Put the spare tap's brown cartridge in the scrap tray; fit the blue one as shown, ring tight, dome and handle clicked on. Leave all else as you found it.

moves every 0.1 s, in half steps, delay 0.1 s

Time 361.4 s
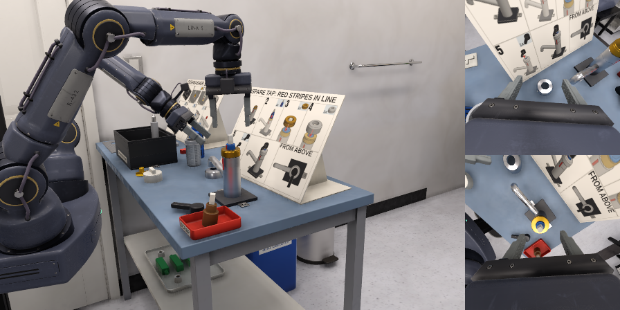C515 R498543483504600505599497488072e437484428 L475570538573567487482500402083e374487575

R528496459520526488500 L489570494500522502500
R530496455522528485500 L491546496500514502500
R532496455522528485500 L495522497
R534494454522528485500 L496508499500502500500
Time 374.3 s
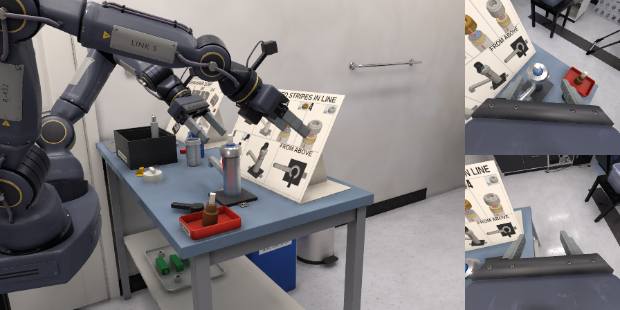C515 R530538438570564531540500409072e416478401 L485551486565567465453500412079e399489564

L451514451498532500500
L452530446500534498500
L455548452500530498500
L461570461500524500500
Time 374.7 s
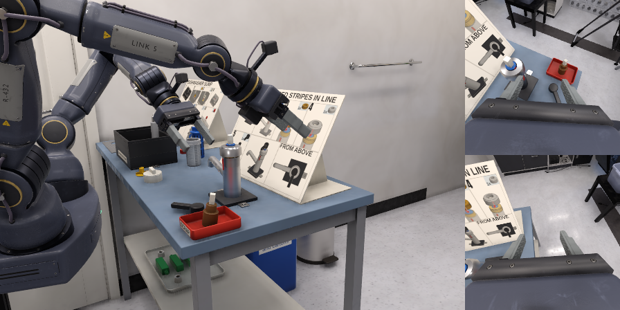C515 R530538438570564531540500409072e417478401 L474557475555567449432500427079e402492567

L472586471500518500500e545522489
L479590478498514500500e548526486
L483582487498510500500e548538496
L486560493500506500500
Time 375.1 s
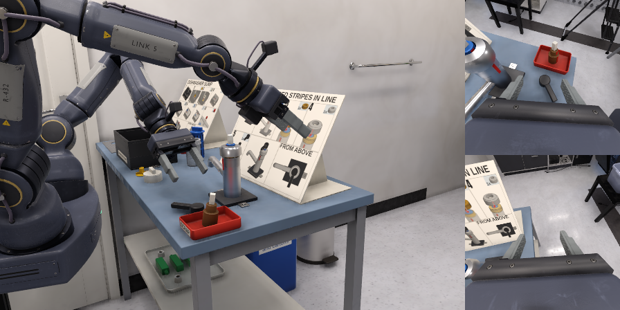C515 R530538438570564531540500409072e417478401 L470576470548566443424500435079e412498565

L493536495
L495516497500502498500
L498506500
L498500500500500500500
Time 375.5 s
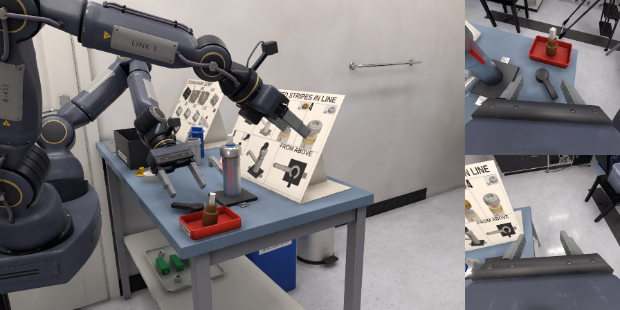C515 R530538438570564531540500409072e417478401 L469581469548566442423500436079e416503566

hold
hold
L500502500500500500491
L508512490
